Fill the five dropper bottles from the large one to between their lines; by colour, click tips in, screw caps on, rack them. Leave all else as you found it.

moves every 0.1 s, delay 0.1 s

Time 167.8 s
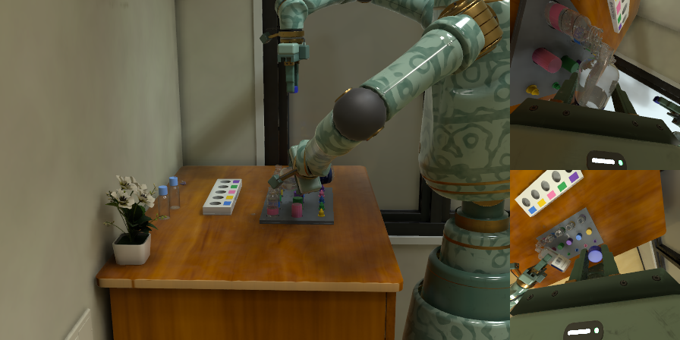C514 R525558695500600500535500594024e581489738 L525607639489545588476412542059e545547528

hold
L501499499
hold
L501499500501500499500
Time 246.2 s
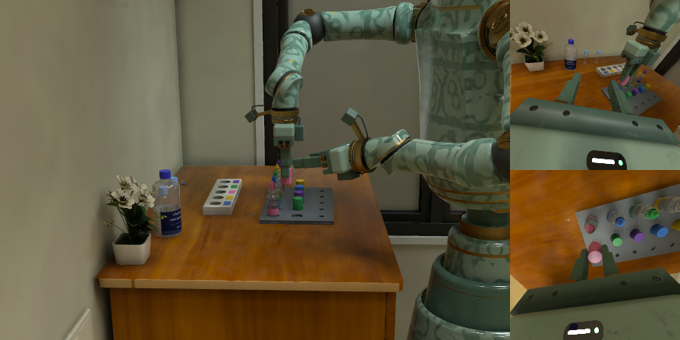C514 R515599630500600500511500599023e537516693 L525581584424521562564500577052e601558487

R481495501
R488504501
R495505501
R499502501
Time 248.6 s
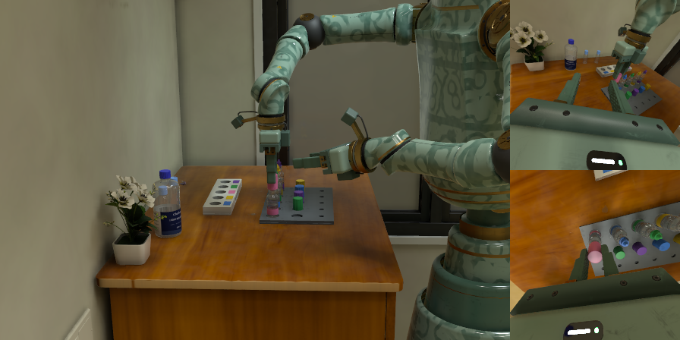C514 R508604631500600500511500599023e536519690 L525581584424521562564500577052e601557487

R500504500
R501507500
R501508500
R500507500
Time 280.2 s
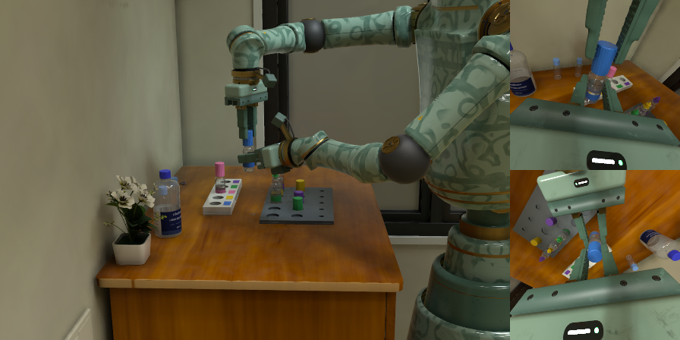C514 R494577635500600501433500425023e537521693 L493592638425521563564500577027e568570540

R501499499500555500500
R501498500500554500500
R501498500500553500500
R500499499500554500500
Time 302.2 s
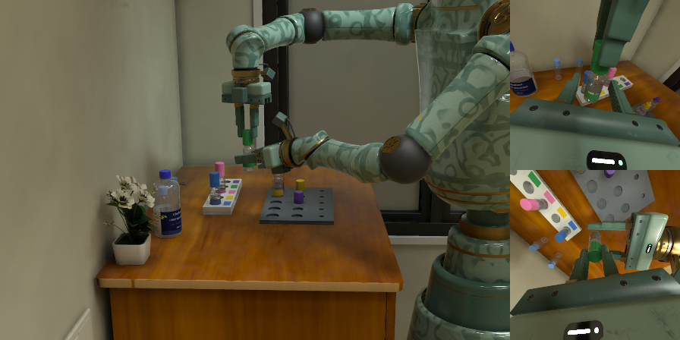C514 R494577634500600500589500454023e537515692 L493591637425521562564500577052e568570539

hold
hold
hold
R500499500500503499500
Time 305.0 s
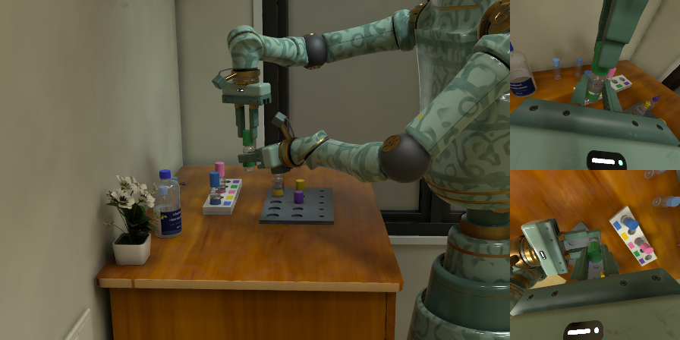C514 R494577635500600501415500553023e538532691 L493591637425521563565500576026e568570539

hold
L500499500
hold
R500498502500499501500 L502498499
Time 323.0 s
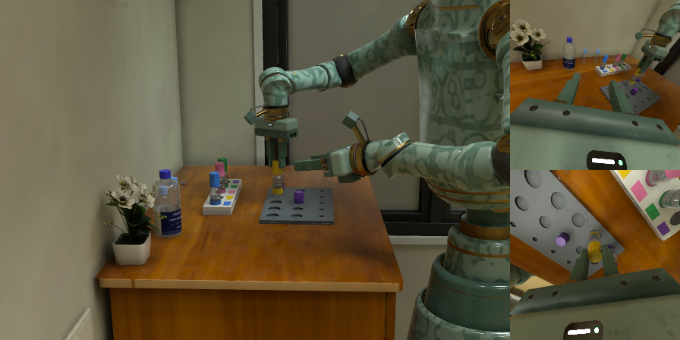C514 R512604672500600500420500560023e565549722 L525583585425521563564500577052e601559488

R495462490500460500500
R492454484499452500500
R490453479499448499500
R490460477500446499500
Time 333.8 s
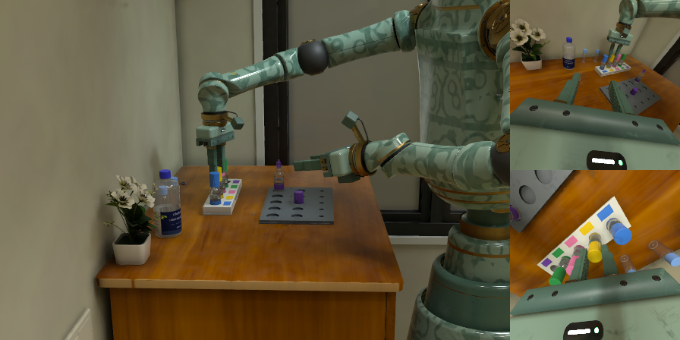C514 R472606662500600500450500414030e538535687 L525583585425521563564500577052e601559488

hold
hold
hold
hold
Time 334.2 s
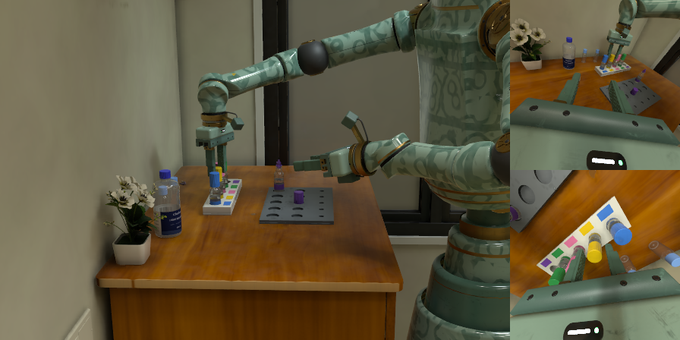C514 R472607662500600500450500414037e538536687 L525583585425521563564500577052e601559488

R500492500
R501485500500499500500
R501482500500493500500
R501484501500486500500
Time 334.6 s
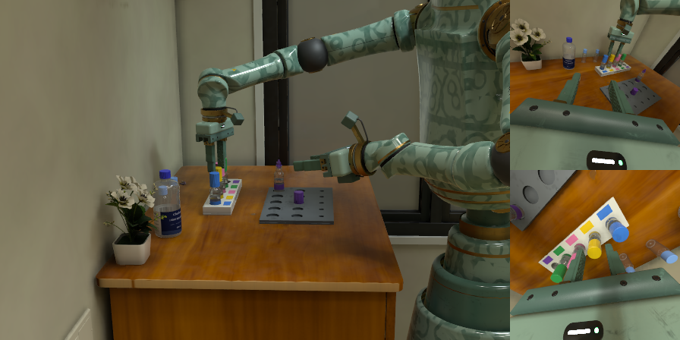C514 R473603662500600500451500413037e538534688 L525583585425521563564500577052e601559488

R500490500500472500500
R502496500500458500500
R510499499499449500500
R519499499499444500500
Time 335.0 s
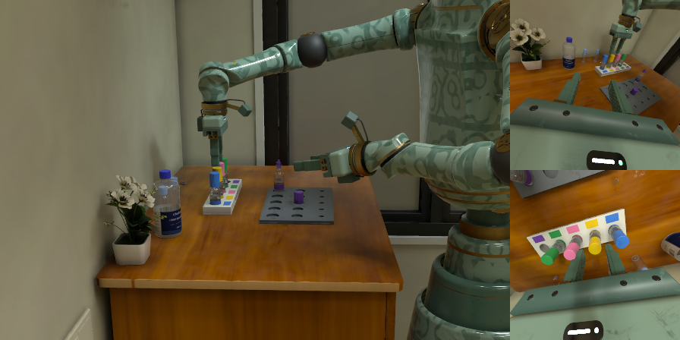C514 R474599661500600500508500400037e538530692 L525583585425521563564500577052e601559488

R530499498499443499500
R539500497500443499500
R543500497500443500500
R544499497499443499500
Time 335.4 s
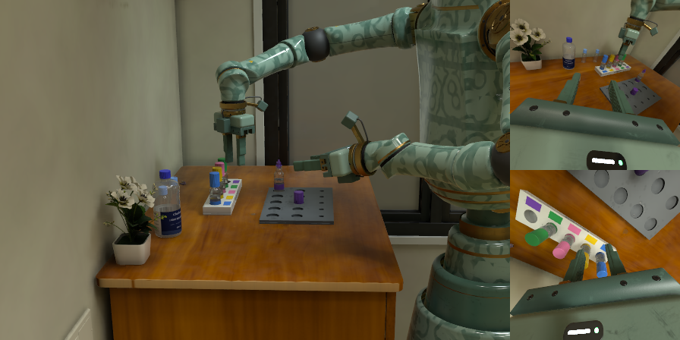C514 R487600660499600501574501433037e542528702 L525583585425521563564500577052e601559488

R544499496499443499500
R544501496499442499500
R544509496500442499500
R543518496500443499500
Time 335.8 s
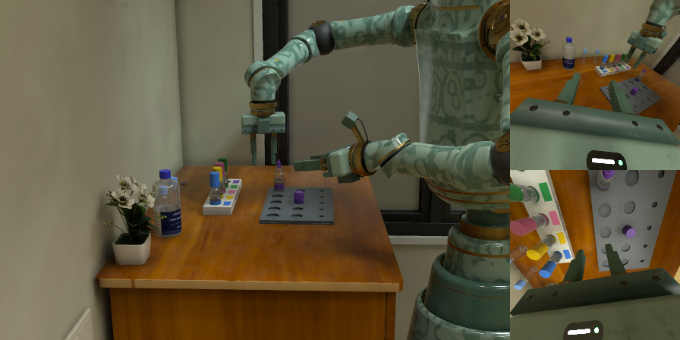C514 R508601658499600500597501524037e548524714 L525583585425521563564500577052e601559488

R542529497499446499500
R539537498499451499500
R529531498500463499500
R518520498500477500500
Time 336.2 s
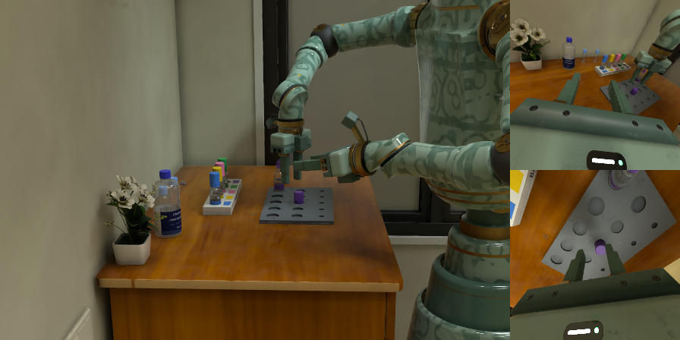C514 R524615657500600500558500581037e550527716 L525583585425521563564500577052e601559488

R509509498500489500500
R503503500
hold
hold
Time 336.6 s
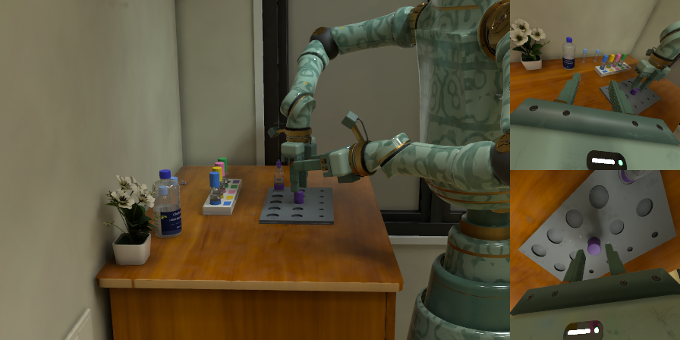C514 R526617657500600500550500587037e550528715 L525583585425521563564500577052e601559488

hold
hold
hold
R500502500
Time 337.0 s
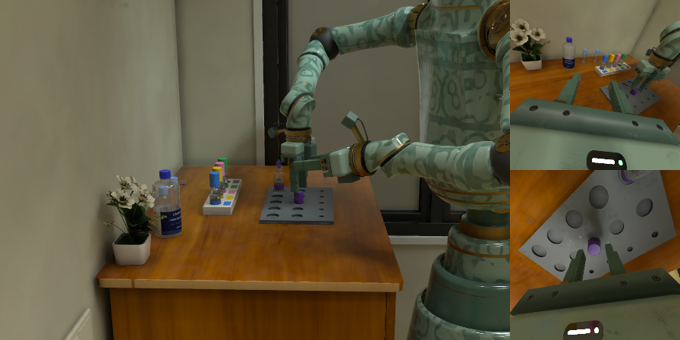C514 R526617657500600500550500587037e550528715 L525583585425521563564500577052e601559488

R500505500
R500509500
R500511500
R500510500
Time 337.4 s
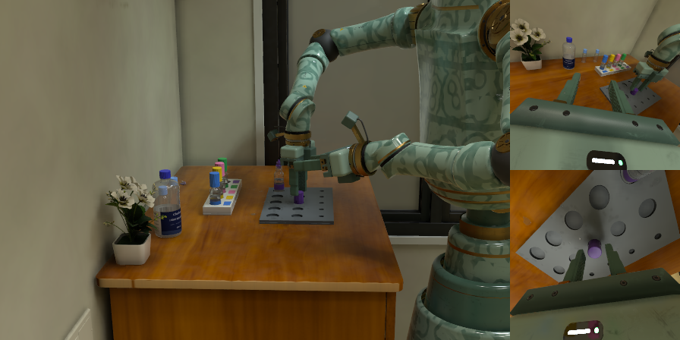C514 R525621657500600500550500587037e549530714 L525583585425521563564500577052e601559488

R499507500
R500503500
hold
hold
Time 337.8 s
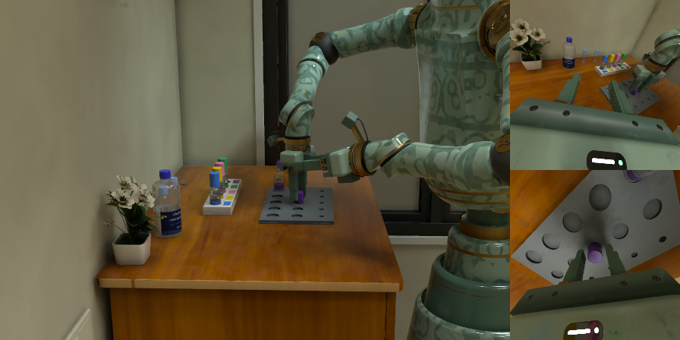C514 R525623657500600500550500587037e549532714 L525583585425521563564500577052e601559488

R500500500500500500480
hold
hold
hold
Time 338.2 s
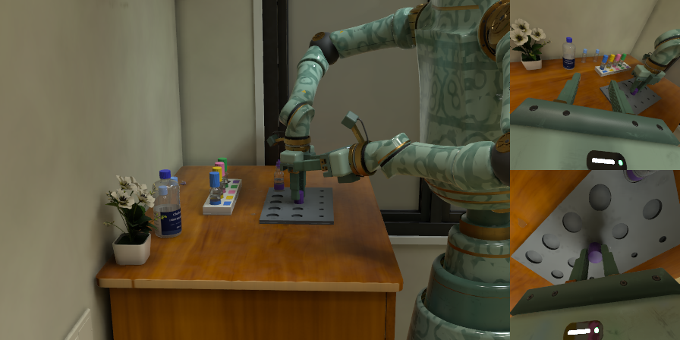C514 R525623657500600500550500587024e549532714 L525583585425521563564500577052e601559488

hold
hold
R501498500500500500490
R501496500
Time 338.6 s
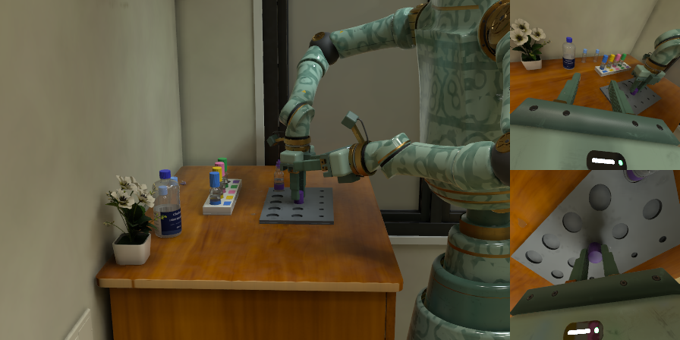C514 R525623657500600500550500587024e549531714 L525583585425521563564500577052e601559488

R500496500
R500495500
R499491501
R498484504
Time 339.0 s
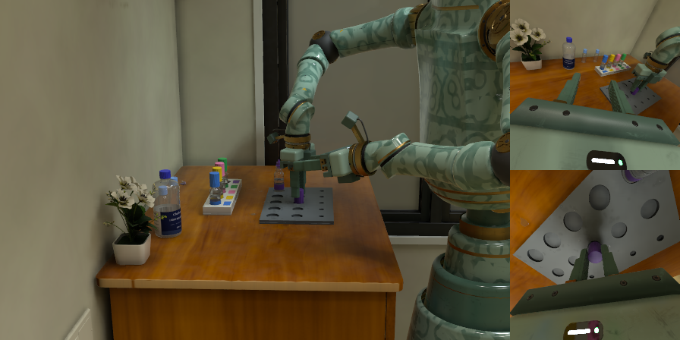C514 R525620657500600500550500587023e550530715 L525583585425521563564500577052e601559488

R495471513
R490460524
R485455536
R482458543
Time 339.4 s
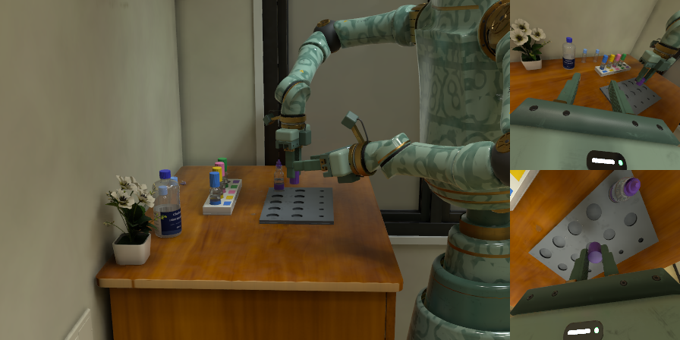C514 R521605667500600500550500587023e555520723 L525583585425521563564500577052e601559488

R481469544
R482482541
R487495531
R492504520
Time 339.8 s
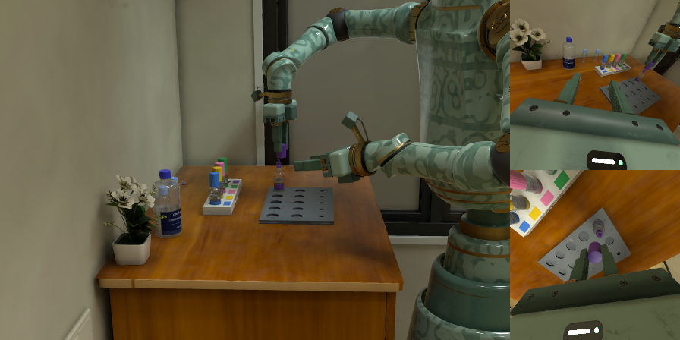C514 R514596683500600500550500587023e562515730 L525583585425521563564500577052e601559488

R497505509
hold
R500500500
hold
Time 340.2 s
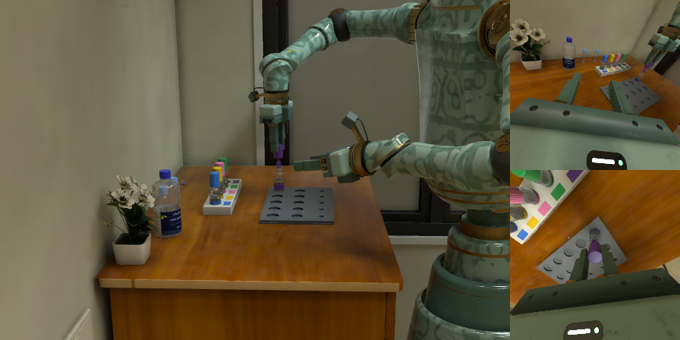C514 R513597686500600500550500587023e563516731 L525583585425521563564500577052e601559488

hold
hold
hold
R501501499
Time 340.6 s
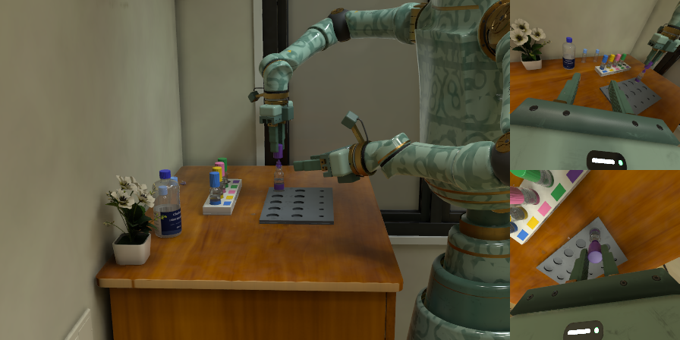C514 R513597686500600500550500587023e563516731 L525583585425521563564500577052e601559488

R501504499
R502507500
R502509500
R501509500
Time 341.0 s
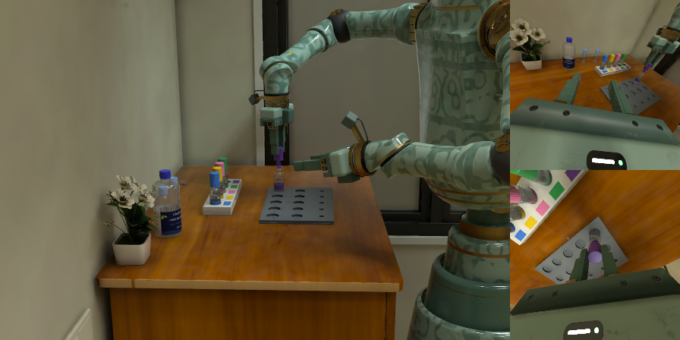C514 R514600686500600500550500587023e563517730 L525583585425521563564500577052e601559488

R500508500
R500506500
R501505500
hold
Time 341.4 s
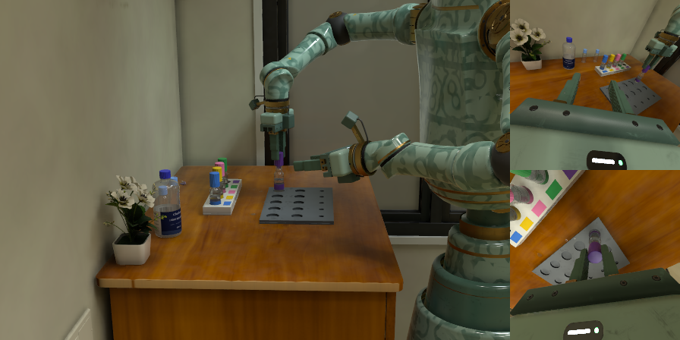C514 R514603686500600500550500587023e562519730 L525583585425521563564500577052e601559488

hold
hold
hold
hold
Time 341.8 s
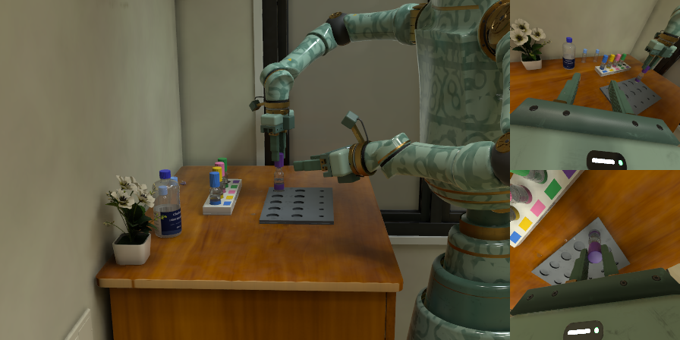C514 R514604686500600500550500587023e562519730 L525583585425521563564500577052e601559488

R500502500
R500504500
R500507500
R501508500
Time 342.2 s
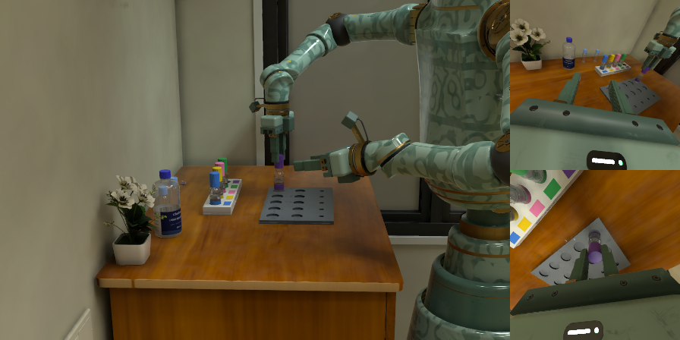C514 R514606686500600500550500587023e561520729 L525583585425521563564500577052e601559488

R501507500
R501507500
hold
R501508501499504500500 L499500500
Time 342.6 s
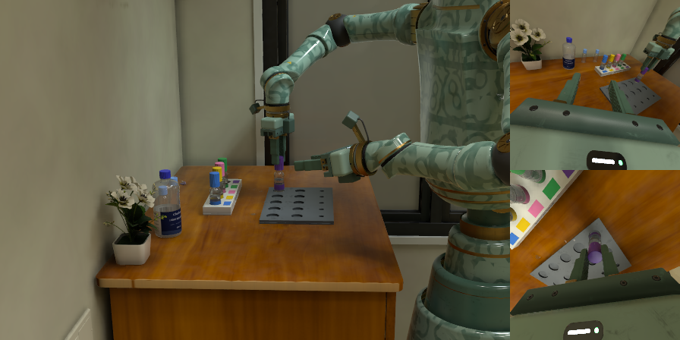C514 R514606685500600501550499587023e561520729 L525583585425521563564500577052e601559488

R501508501499523500500
R501508500500544500500
R501508500500554500500
R501508501500556500500
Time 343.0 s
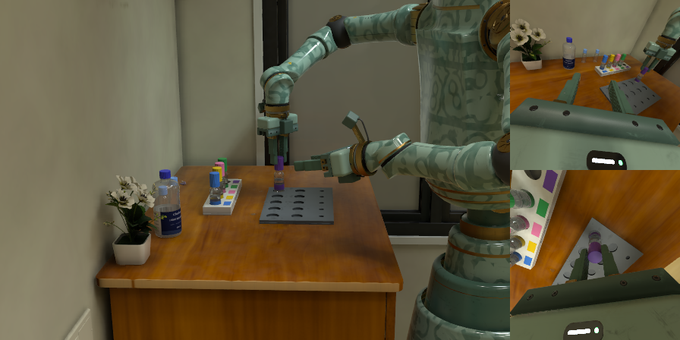C514 R514606685500600501587499549023e562522729 L525583585425521563564500577052e601559488

R500507501500557501500
R500507501500557501500
R500507500500557501500
R500507500500556501500
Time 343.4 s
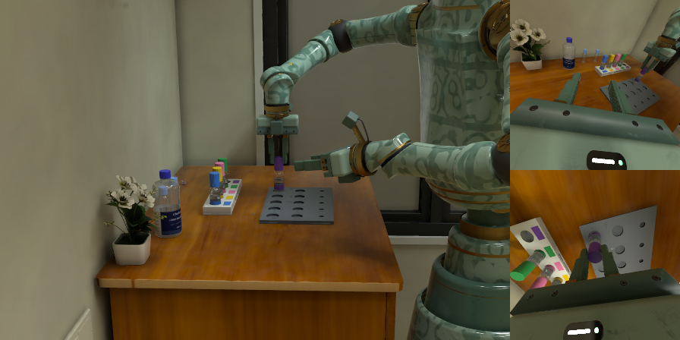C514 R514606685500600500594500467023e563525730 L525583585425521563564500577052e601559488

R500507501500556501500e501505500
R500507501500557501500e501505500
R500507501501557501500
R500507501501557500500
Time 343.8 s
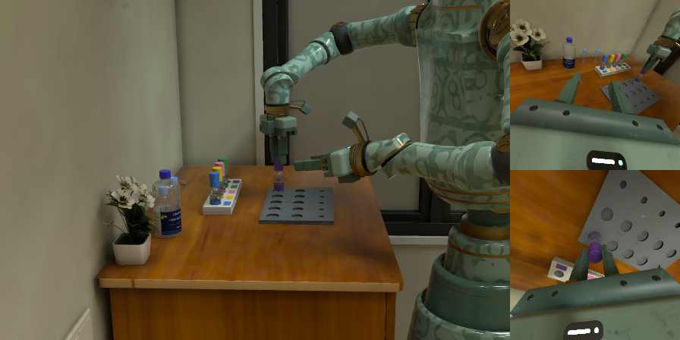C514 R514606685500600500548500412023e564526730 L525583585425521563564500577052e601559488

R500507501501556500500
R500507501501556501500
R500507502501557501500
R500507502501557500500
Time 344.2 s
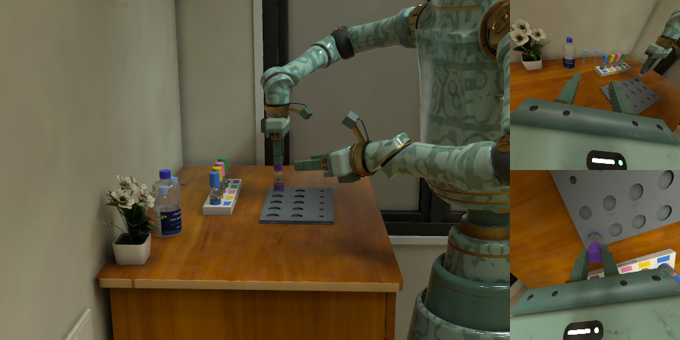C514 R514606685500600500458500409023e565530731 L525583585425521563564500577052e601559488

R500506502501557500500
R500506502501557500500
R501506502501556500500
R501506502501556500500e501506499
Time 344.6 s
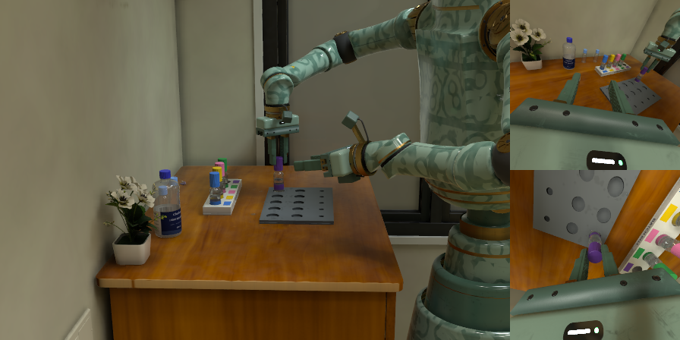C514 R513606685500600500408500461023e566532731 L525583585425521563564500577052e601559488

R501506502501557499500
R501506501501557499500
R501506501501557499500
R502506501501553499500
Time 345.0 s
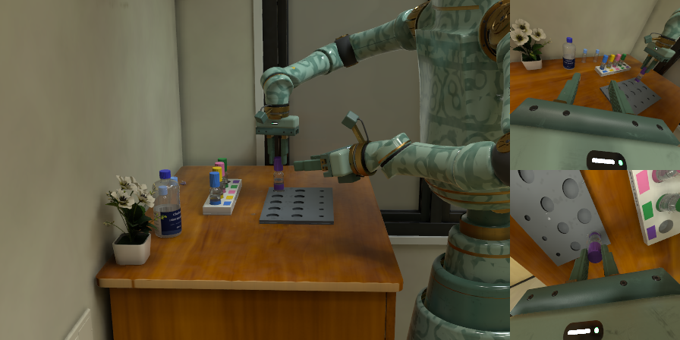C514 R513606685500600500414500551023e567536731 L525583585425521563564500577052e601559488

R502506501500533499500
R502506501500512499500
hold
hold
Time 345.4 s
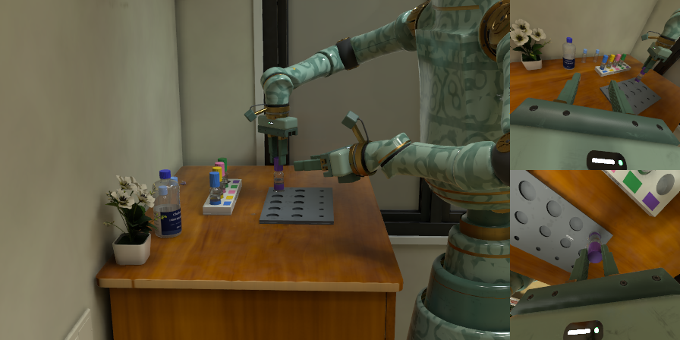C514 R513606685500600500433500574023e568537731 L525583585425521563564500577052e601559488

hold
hold
R502505501
R502503501
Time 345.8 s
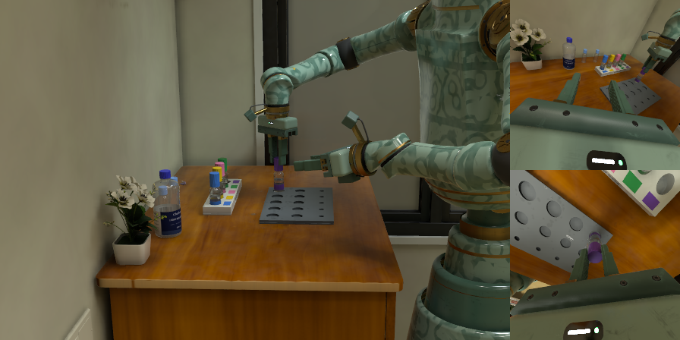C514 R513606685500600500433500574023e568537731 L525583585425521563564500577052e601559488

R502501501
R502499501
R501496500500499499500
R500490500500493500500
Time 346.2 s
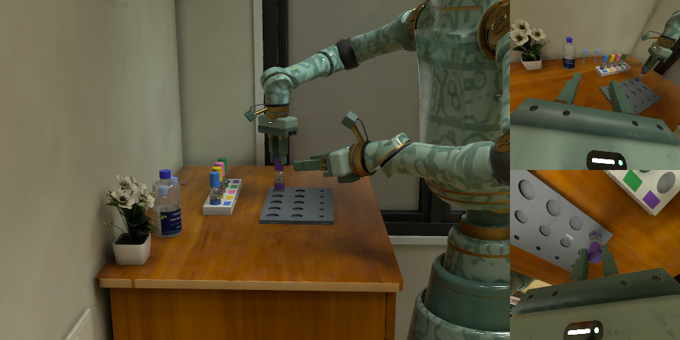C514 R514606686500600500433500574023e568537731 L525583585425521563564500577052e601559488

R500483499500485500500
R499471497500470500500
R497460493500457500500
R494453484500449500500
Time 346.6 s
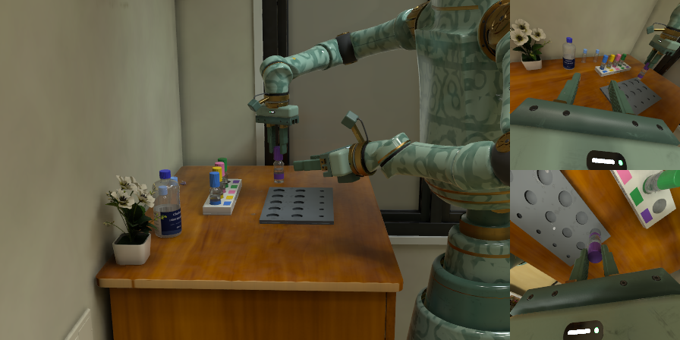C514 R513596685500600500412500548023e567533732 L525583585425521563564500577052e601559488

R491453476499445499500
R489462471499444499500e476479483
R488474468500444500500e475481480 L499500501
R488486467500444500500e476486478 L496501509
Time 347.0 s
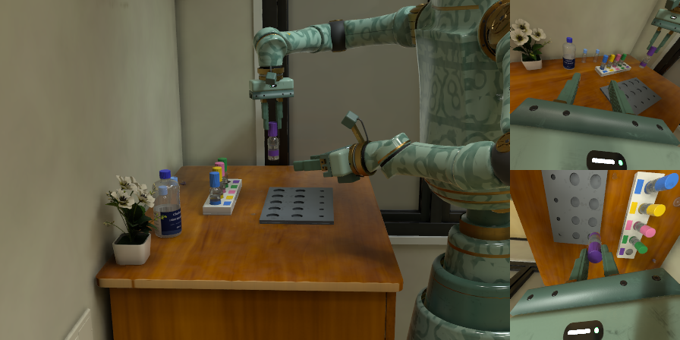C514 R509578672500600501409501459023e557522725 L525583585425521563564500577052e601559488

R488496467499444500500e479491478 L490503518
R487500468498444500500 L484504530
R488500468499444500500 L479504538
R488500468499444501500 L478505541
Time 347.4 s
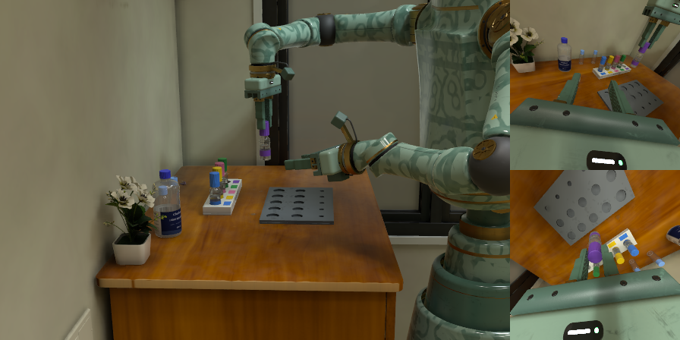C514 R503577658501600501470501405023e547518714 L518585597425520563564500577052e591565498

R488500468499444501500 L478505541
R488499467499443500500 L478505542
R488499468499444500500 L478505542
R489499470499447500500 L477505542
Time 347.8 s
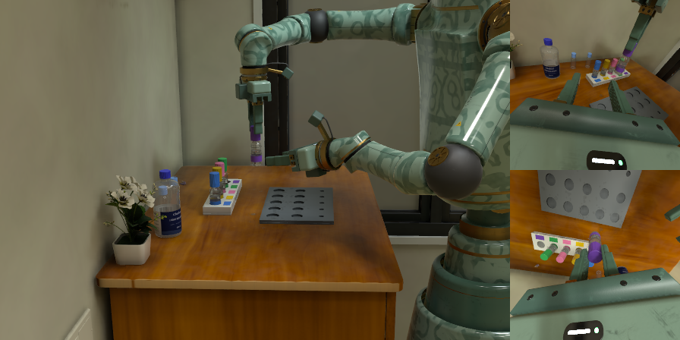C514 R497577644500600500552500414023e540514701 L509587615425520563564500577052e579570514

R490500472499452500500 L478505540
R493499479499464501500 L482504533
R496499487499477501500 L488503523
R499499494500489500500 L494501512
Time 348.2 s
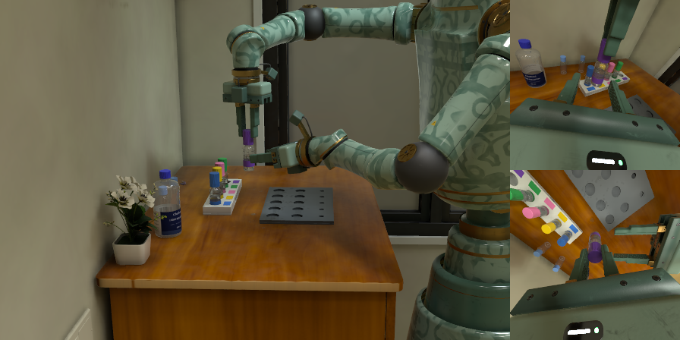C514 R494577635500600500587500451023e537513693 L501589629425520563564500577052e573571527

R500500499500497500500 L499500504
hold
hold
hold
